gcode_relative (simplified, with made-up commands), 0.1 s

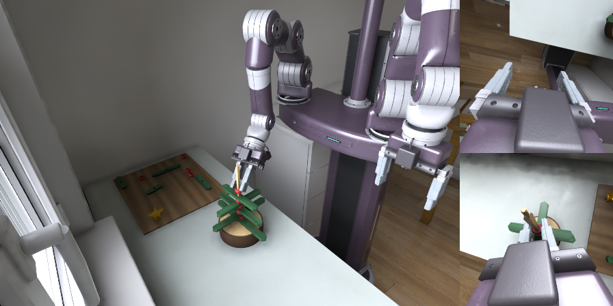R 434 -43 971, 66 26 -70, 36 -93 0, 22. L 282 347 1120, 0 0 -100, 0 -100 0, 94. Base. Camera 842 544 1529, -47 -71 -52, -81 58 -6

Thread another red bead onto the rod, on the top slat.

T1 G91 G1 X-0.2 Y0.1 Z-3.2 A0.0 B0.0 C0.0 S13.8
